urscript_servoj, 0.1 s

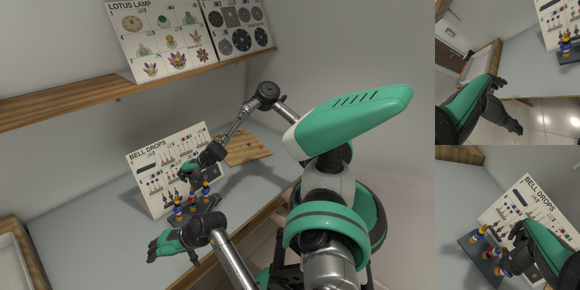R joints 128 27 -116 110 71 -71 96, 521 -37 171, 2 -1 -100, 99 -15 2, 13, tips 18 27 106, 17 67 107, 6 44 74, -10 40 66, -21 39 60. L joints 51 98 -26 136 81 -71 45, 415 299 231, -1 0 -100, -100 0 1, 96, tips 15 12 123, 21 -106 124, 4 -106 125, -13 -107 122, -28 -104 102. Torso joints 222. Base. Camera 180 654 883, 26 -78 -56, -95 -31 0
servoj([2.2322, 0.4655, -2.0278, 1.9251, 1.2320, -1.2333, 1.6822]) # right
rq_move(219) # right
set_thumb([0.018, 0.027, 0.106]) # right
set_index([0.017, 0.067, 0.107]) # right
set_middle([0.006, 0.044, 0.074]) # right
set_ring([-0.010, 0.040, 0.066]) # right
set_little([-0.021, 0.039, 0.060]) # right
servoj([0.8884, 1.7108, -0.4463, 2.3756, 1.4133, -1.2328, 0.7913]) # left
rq_move(0) # left
set_thumb([0.015, 0.012, 0.123]) # left
set_index([0.021, -0.106, 0.124]) # left
set_middle([0.004, -0.106, 0.125]) # left
set_ring([-0.013, -0.107, 0.122]) # left
set_little([-0.028, -0.104, 0.102]) # left
set_torso([0.222])
set_base([0.000, 0.000, 0.0000])

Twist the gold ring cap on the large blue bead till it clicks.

servoj([2.2220, 0.5336, -2.0246, 1.9500, 1.2121, -1.1384, 1.5412]) # right
set_little([-0.021, 0.039, 0.059]) # right
